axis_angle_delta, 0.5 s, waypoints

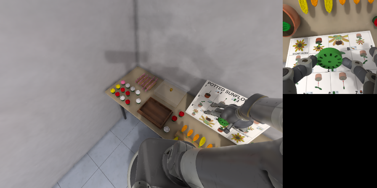R 302 -289 223, 26 -23 -94, 69 72 1, 55, tips 0 -41 176, 30 96 175, 0 38 178, -30 95 176. Base. Camera 13 164 811, 58 6 -81, 10 -99 0

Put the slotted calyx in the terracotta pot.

position: -11.8 -11.5 2.3; rotation: 0.00 0.04 -1.00 16.3; gripper: 4.1; thumb: 0.0 0.6 -0.1; index: 0.0 0.0 0.0; middle: 0.0 -0.9 -0.2; ring: 0.0 0.0 0.0
base: 0.0 0.0 0.0
